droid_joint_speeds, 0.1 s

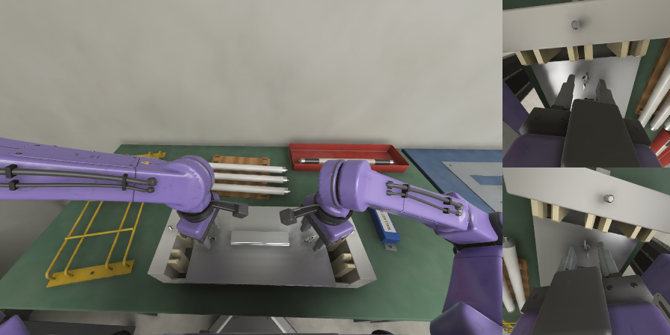R joints 76 54 122 141 -24 -141 -151, 304 -154 63, 0 0 -100, -92 -38 0, 43. L joints 152 36 52 136 -28 -76 168, 311 106 62, 0 0 -100, 96 -29 0, 43. Torso joints 626. Base. Head 0 46. Camera 131 0 489, 70 0 -72, 0 -100 0

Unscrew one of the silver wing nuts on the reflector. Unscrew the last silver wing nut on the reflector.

[0.30, 0.08, -0.28, -0.03, -0.14, 0.31, 0.87, 0.55, -0.25, 0.16, 0.20, -0.01, -0.11, -0.21, -0.99, 0.55, 0.000, 0.000, 0.000, 0.00, 0.00, 0.00]
